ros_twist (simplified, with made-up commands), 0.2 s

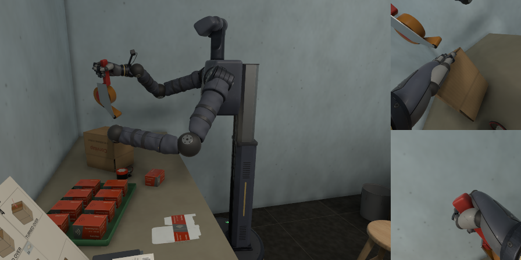R 650 62 1286, 51 81 -27, 83 -40 38, 0, tips 21 59 108, 20 40 78, 4 27 78, -8 21 79, -20 26 80. L 533 131 924, 12 -48 -87, -18 85 -49, 30, tips 56 -104 74, 27 -144 97, 4 -153 102, -18 -145 98, -40 -123 85. Base. Camera 254 1364 1320, -7 -97 -25, -100 7 1

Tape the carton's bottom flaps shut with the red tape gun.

right_twist: {linear: {x: 0.265, y: -0.046, z: 0.046}, angular: {x: 0.44, y: -0.37, z: -0.33}}
right_gripper: {position: 0.000}
right_thumb: {thumb_x: 0.000, thumb_y: 0.000, thumb_z: 0.000}
right_index: {index_x: 0.000, index_y: 0.000, index_z: 0.000}
right_middle: {middle_x: -0.003, middle_y: 0.000, middle_z: -0.009}
right_ring: {ring_x: -0.001, ring_y: 0.006, ring_z: 0.003}
right_little: {little_x: 0.000, little_y: -0.001, little_z: -0.006}
left_twist: {linear: {x: 0.000, y: 0.000, z: 0.000}, angular: {x: 0.00, y: 0.00, z: 0.00}}
left_gripper: {position: 0.026}
left_thumb: {thumb_x: 0.000, thumb_y: 0.000, thumb_z: 0.000}
left_index: {index_x: 0.000, index_y: 0.000, index_z: 0.000}
left_middle: {middle_x: 0.000, middle_y: 0.000, middle_z: 0.000}
left_ring: {ring_x: 0.003, ring_y: 0.005, ring_z: 0.001}
left_little: {little_x: -0.004, little_y: -0.007, little_z: -0.012}
cmd_vel: {linear: {x: 0.000, y: 0.000}, angular: {z: 0.00}}
